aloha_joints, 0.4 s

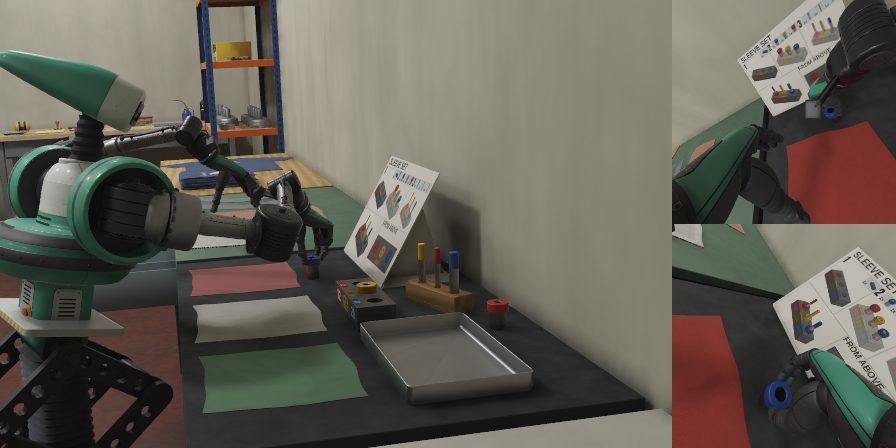R joints 85 11 -70 75 44 -73 44, 641 56 57, 0 0 -100, 96 27 -1, 37, tips 15 20 125, 24 72 125, 6 72 126, -10 40 66, -21 39 59. L joints 119 67 -91 121 75 -75 51, 517 206 186, -1 0 -100, -99 10 1, 96, tips 15 12 123, 21 -106 124, 4 -106 125, -13 -107 122, -28 -104 102. Torso joints 172. Base. Camera -471 -1638 526, 56 80 -19, 81 -58 -5
[2.083, 1.171, -1.585, 2.112, 1.316, -1.312, 0.883, 1.00, 0.015, 0.012, 0.123, 0.021, -0.106, 0.124, 0.004, -0.106, 0.125, -0.013, -0.107, 0.122, -0.028, -0.104, 0.102, 1.484, 0.191, -1.228, 1.303, 0.761, -1.281, 0.775, 0.38, 0.015, 0.020, 0.125, 0.024, 0.072, 0.125, 0.006, 0.072, 0.126, -0.010, 0.040, 0.066, -0.021, 0.039, 0.059, 0.172, 0.000, 0.000, 0.000]

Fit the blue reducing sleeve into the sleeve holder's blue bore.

[2.082, 1.171, -1.585, 2.112, 1.316, -1.311, 0.882, 1.00, 0.015, 0.012, 0.123, 0.021, -0.106, 0.124, 0.004, -0.106, 0.125, -0.013, -0.107, 0.122, -0.028, -0.104, 0.102, 1.482, 0.192, -1.229, 1.305, 0.760, -1.281, 0.776, 0.19, 0.018, 0.051, 0.115, 0.022, 0.054, 0.121, 0.006, 0.055, 0.119, -0.010, 0.040, 0.061, -0.020, 0.039, 0.056, 0.172, 0.000, 0.000, 0.000]
